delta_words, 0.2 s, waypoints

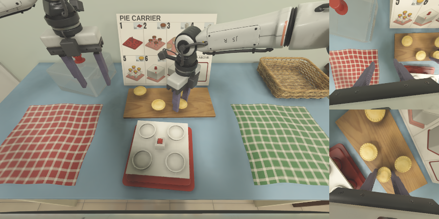R 64 439 370, 0 100 0, 65 0 76, 50. L -235 317 367, 0 100 0, 99 -1 14, 70. Base. Head 0 52. Camera 1296, 0 79 62, 100 0 0

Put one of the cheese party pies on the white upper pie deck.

R up 28 close 1 B500500500 E499500
